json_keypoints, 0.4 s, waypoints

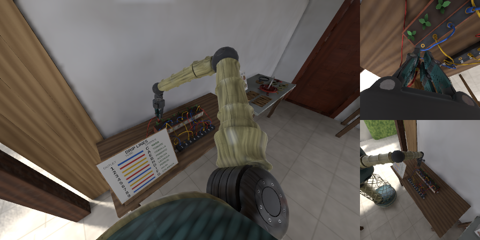R 764 -482 224, -6 15 -99, -91 -42 -1, 12. Base. Head -45 42. Camera 109 -61 859, 52 -53 -67, -71 -70 0
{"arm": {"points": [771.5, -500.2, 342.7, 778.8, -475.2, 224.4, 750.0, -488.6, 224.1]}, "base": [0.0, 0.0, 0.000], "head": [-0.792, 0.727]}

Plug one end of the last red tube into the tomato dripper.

{"arm": {"points": [774.1, -515.5, 280.5, 763.4, -474.2, 167.9, 746.1, -484.2, 167.6]}, "base": [-0.1, 0.1, -0.001], "head": [-0.790, 0.727]}
